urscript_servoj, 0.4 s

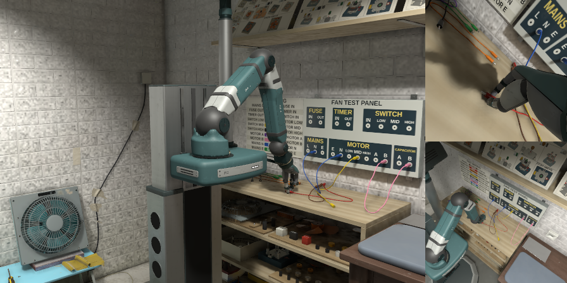R joints -95 45 122 -24 3, 1 496 15, -3 0 -100, -4 100 1, 0, tips 15 35 124, 16 56 126, 7 44 71. Torso joints 660. Base. Camera 1015 -828 457, -75 65 -14, 66 75 -1
servoj([-1.6552, 0.7819, 2.1267, -0.4185, 0.0541])
rq_move(254)
set_thumb([0.015, 0.035, 0.124])
set_index([0.016, 0.056, 0.126])
set_middle([0.007, 0.044, 0.071])
set_torso([0.660])
set_base([0.000, 0.000, 0.0000])

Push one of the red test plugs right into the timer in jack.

servoj([-1.6470, 0.8064, 2.1172, -0.4616, 0.3482])
rq_move(255)
set_thumb([0.016, 0.044, 0.121])
set_index([0.018, 0.046, 0.122])
set_middle([0.007, 0.044, 0.067])
